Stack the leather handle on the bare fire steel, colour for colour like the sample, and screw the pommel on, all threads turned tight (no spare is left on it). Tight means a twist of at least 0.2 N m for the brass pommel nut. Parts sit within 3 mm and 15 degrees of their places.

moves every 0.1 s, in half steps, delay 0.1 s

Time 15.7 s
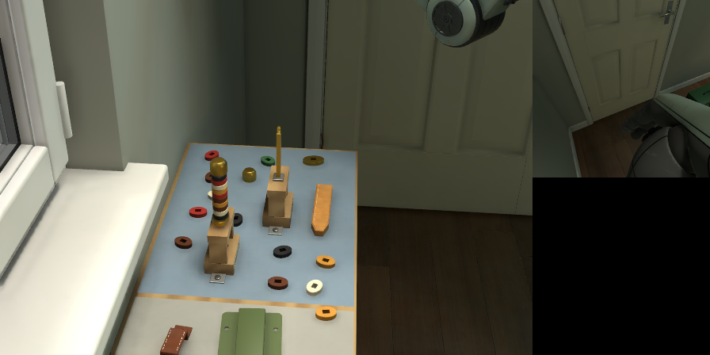C533 R530608632447583520571530563115t519487648i527625649m505626650r484626645e583613552

hold
Rm500498500
Ri497500500m500477498r500488501
Ri495500500m501448482r500451492
Ri493500499m502436455r502430465
Rm502453450r503440438
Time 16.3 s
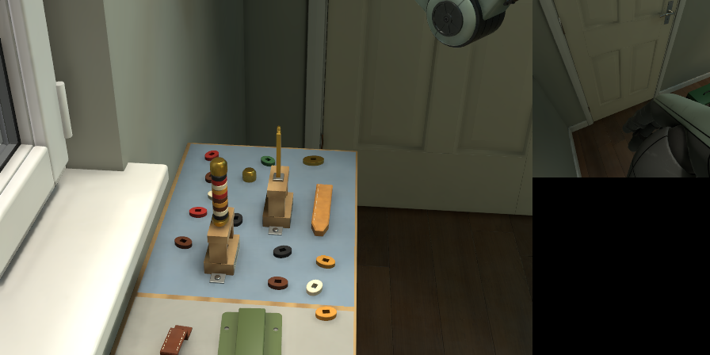C533 R530608632447583520571530563099t519487648i524624649m506586640r483592643e583613552

Rm502480464r504472445
hold
Rm500498492r500500491
Ri500501500m500499494r500500497
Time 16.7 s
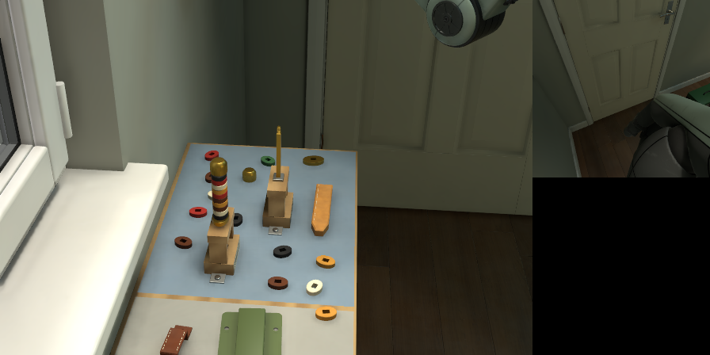C533 R530608632447583520571530563081t520487647i520621650m508553595r487548582e583613552

R499496496506500501500t500503501i500497500
R499492490514500502500t500507501i500494500
R494502475523498505500t500510501i500491500
R490520457531496508500t500511500i500490500
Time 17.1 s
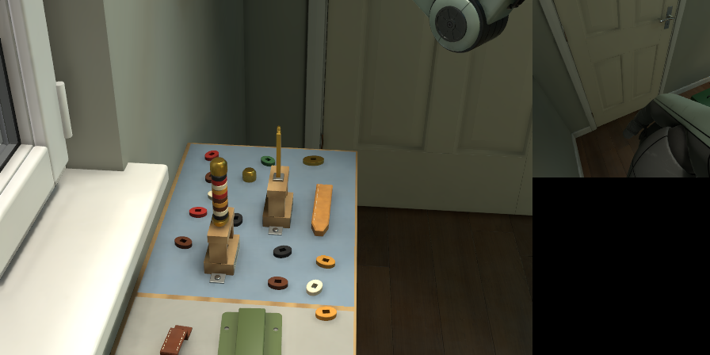C533 R530607631446580526571526566073t520492649i520616650m508552590r487548580e584615550

R490542443534490510500t500510500i500490500
R489564437527484508500t500510500i500489498
R487580435519482507500t500510500i500489492
R487594435515478504500t500510495i501490486
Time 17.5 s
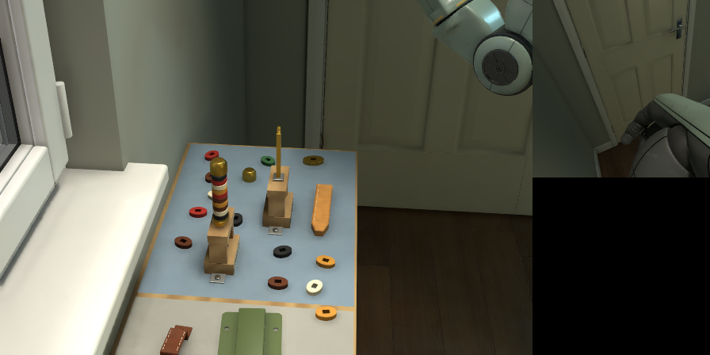C533 R527618618439570537563515576053t520505649i520601649m508552589r487548580e598624530

R487604433512474502500t500511488i501491483
R488608431508474499500t501510484i502491488
R490608431503474495500t501507487i501496495
R490608431503472492500t502505491i501496499
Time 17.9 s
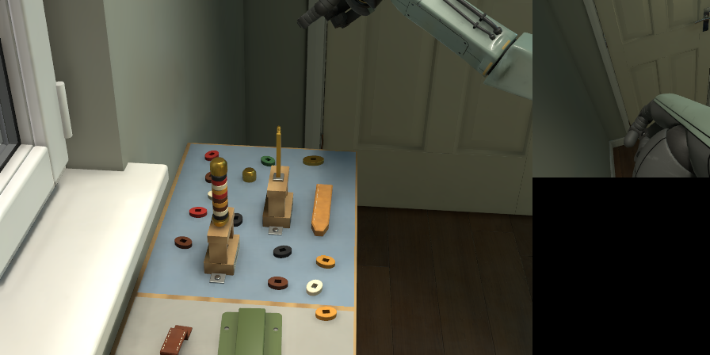C533 R524640603433568530548508587032t521519635i522588631m508552589r487548580e618627515

R491606433500472488500t501505495i500497500
R493604432498474482500
R495602432496476474500t500503499
R499598434495478466500t500502500
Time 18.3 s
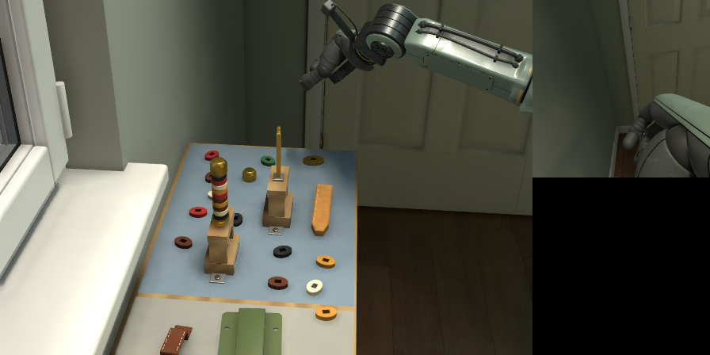C533 R522664588437575517530503595025t522525629i522585631m508552589r487548580e629626509

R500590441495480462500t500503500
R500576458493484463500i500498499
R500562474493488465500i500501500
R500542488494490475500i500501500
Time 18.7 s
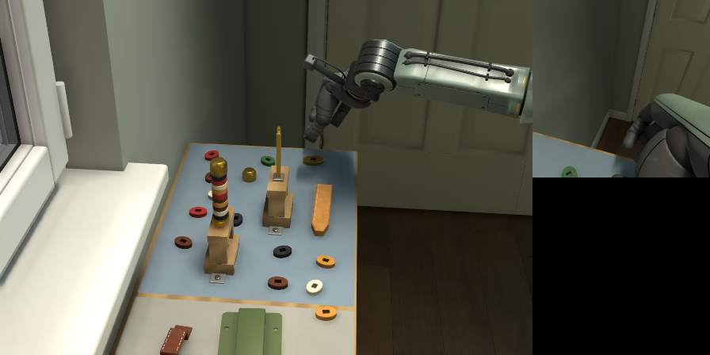C533 R523683576458590508518500598021t522528629i523584630m508552589r487548580e627626511

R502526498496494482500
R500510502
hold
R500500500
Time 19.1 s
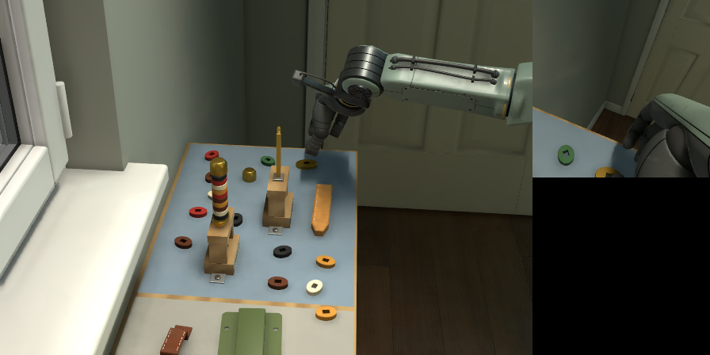C533 R524688575468595504514501599021t522528629i522585630m508552589r487548580e623627513

hold
hold
R500490502502496500500
R501484504502490500500
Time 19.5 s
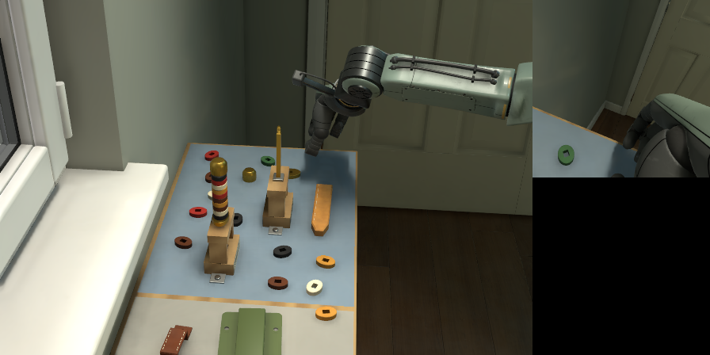C533 R524688575468595504514500599021t522528629i522585630m508552589r487548580e623627513

R501496508500484502500
R502514512500478502500i500499500
R498528514500474500500
R495536511500474500500
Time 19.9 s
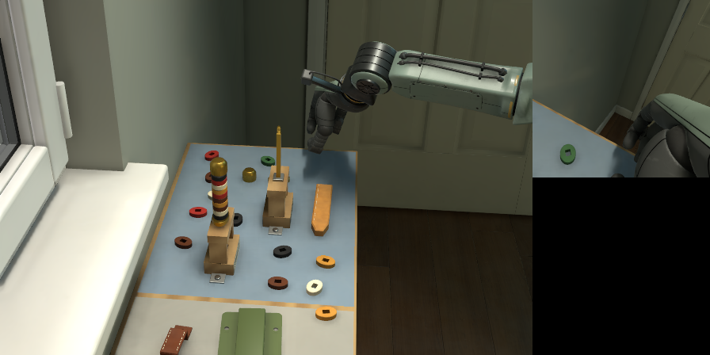C533 R524689577467594500499500600021t522528629i522585630m508552589r487548580e625627511

R495530505500478500500
R496520501500486500500
R498508498500494500500
hold
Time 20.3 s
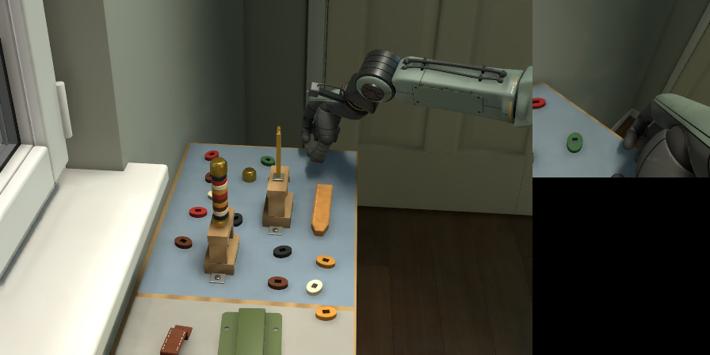C533 R523695578468595495486500599021t522528629i522584630m508552589r487548580e624627511

R500500500
hold
R500498500t500499500i500501500
R497490496500496500500
R493482491500490500500
R481484480500480500500
